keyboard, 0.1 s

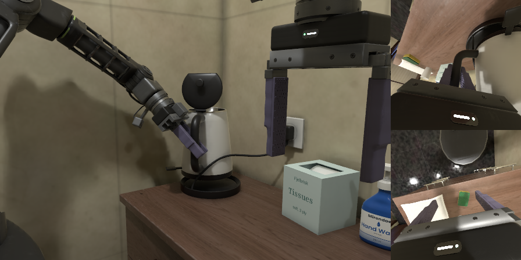R 136 88 344, 0 100 0, -55 0 83, 110. L 12 197 818, 65 72 -26, 32 6 94, 23. Camera 1155, 0 17 99, 100 0 0

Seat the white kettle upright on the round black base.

L> a1 f1 s2 e1 x23
